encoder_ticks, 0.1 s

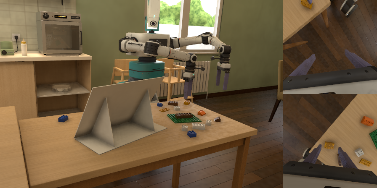R joints 91 13 -101 88 -89 79 57, 453 -14 61, 0 0 -100, 31 -95 0, 72. L joints 106 33 -118 75 -72 76 -95, 559 239 118, 0 0 -100, -75 66 0, 128. Torso joints 272. Base. Camera 1369 -1368 482, -69 68 -26, 70 72 4
3084,2198,894,3051,1041,2945,2692,72,3255,2426,710,2898,1232,2914,966,128,272,0,0,2048

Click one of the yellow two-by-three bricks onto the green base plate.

3080,2192,894,3047,1042,2944,2697,72,3255,2426,710,2899,1232,2914,966,128,272,0,0,2048
